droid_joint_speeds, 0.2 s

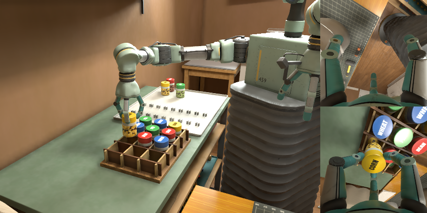R joints 85 35 -75 74 -141 124 59, 596 -257 166, 0 0 -100, -43 90 0, 48, tips 0 -32 145, 28 16 146, -27 16 145. L joints 110 58 -69 133 -108 138 -59, 303 256 327, 0 0 -100, 0 -100 0, 142, tips 0 82 147, 71 -41 147, -71 -41 147. Torso joints 355. Base. Camera 1000 619 594, -49 -79 -37, -85 53 0

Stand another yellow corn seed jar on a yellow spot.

[-0.10, 0.04, 0.02, 0.02, -0.01, -0.08, 0.02, 0.76, 0.000, 0.000, 0.000, 0.000, 0.000, 0.000, 0.000, 0.000, 0.000, 0.00, 0.00, 0.00, 0.00, 0.00, 0.00, 0.00, 0.00, 0.000, 0.000, 0.000, 0.000, 0.000, 0.000, 0.000, 0.000, 0.000, 0.000, 0.000, 0.000, 0.00]
